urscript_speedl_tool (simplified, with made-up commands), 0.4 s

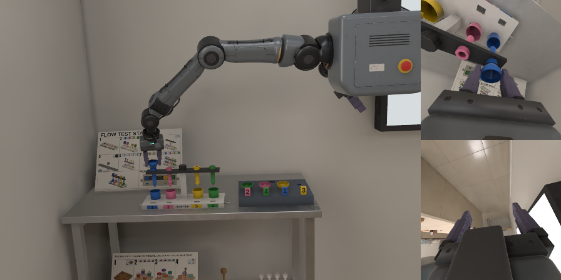R 607 239 1666, 57 81 -10, 16 0 99, 94. L -265 422 1642, -8 94 34, -98 -1 -20, 44. Camera 606, -1 20 98, 100 5 0

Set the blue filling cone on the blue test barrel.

right: speedl(in_tool([0.000, 0.000, 0.000, 0.00, 0.00, 0.00]), a=5)
right: rq_move(0)
left: speedl(in_tool([0.000, 0.000, 0.000, 0.00, 0.00, 0.00]), a=5)
left: rq_move(88)
